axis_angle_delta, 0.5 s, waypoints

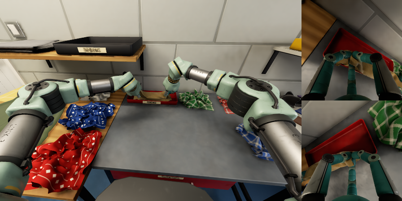R 742 -40 865, 52 10 -85, -70 -52 -49, 1, tips 0 -9 143, 8 4 142, -6 5 142. L 740 162 863, 77 1 -64, 57 -45 68, 2, tips 0 10 143, 7 -3 143, -8 -5 143. Base. Head 6 34. Camera 116 10 1231, 82 8 -57, 10 -100 0

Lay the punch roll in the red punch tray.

right position: 0.5 0.0 0.0; rotation: 0.07 -1.00 0.02 0.8; gripper: 1.8; thumb: 0.0 1.9 -1.3; index: -2.5 -1.3 -2.0; middle: 2.4 -1.5 -2.0
left position: 0.4 0.1 0.0; rotation: -0.24 0.94 0.24 0.2; gripper: 1.9; thumb: 0.0 -2.0 -1.3; index: -2.4 1.4 -2.1; middle: 2.5 1.5 -2.1
base: 0.0 0.0 0.0
head: 0.1 -0.1
